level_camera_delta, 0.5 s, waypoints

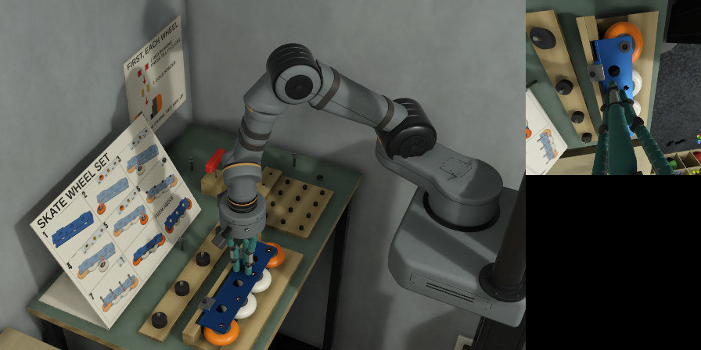R -30 1244 1109, 1 100 1, 98 -1 19, 17. Base. Camera 1304, 1 66 75, 100 -1 0

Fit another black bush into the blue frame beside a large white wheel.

R511486496500480500483 B500501500
